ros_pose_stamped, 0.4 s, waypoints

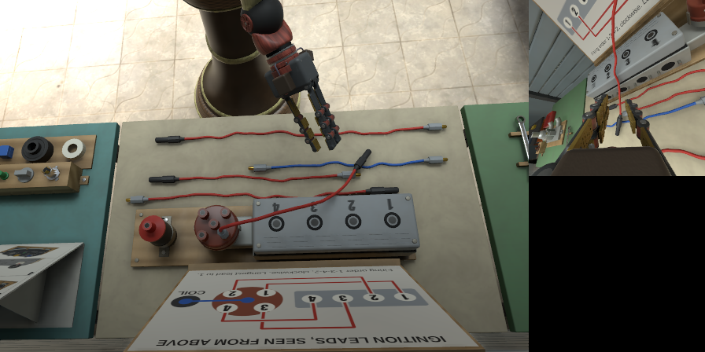R 752 45 153, 79 19 -59, -29 -72 -63, 34. Camera 1055 -133 882, -34 4 -94, 31 95 -7
pose: {position: {x: 0.7524, y: 0.0446, z: 0.1529}, orientation: {x: -0.843, y: 0.286, z: -0.383, w: 0.245}}
gripper: {position: 0.0339}

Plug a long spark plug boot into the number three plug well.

pose: {position: {x: 0.7541, y: 0.1164, z: 0.0627}, orientation: {x: -0.854, y: 0.351, z: -0.265, w: 0.278}}
